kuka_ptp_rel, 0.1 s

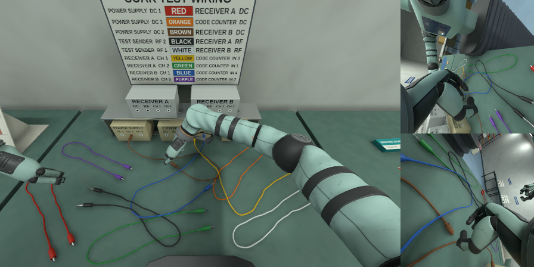R joints 79 16 -68 61 131 -77 -78, 486 109 50, 21 27 -94, -78 63 0, 8, tips 15 25 91, 15 54 92, 5 36 62. L joints 100 120 -103 123 164 -74 -93, 332 353 201, 32 -12 -94, 34 94 -1, 8, tips 14 -24 90, 15 -55 92, 5 -36 62. Torso joints 229. Base. Head 0 39. Camera 152 2 553, 68 0 -73, 0 -100 0

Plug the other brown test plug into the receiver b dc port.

R: PTP_REL {A1 -0.05, A2 -0.13, A3 -0.01, A4 -0.17, A5 -0.06, A6 0.03, A7 -0.09}
R: GRIP(8.4)
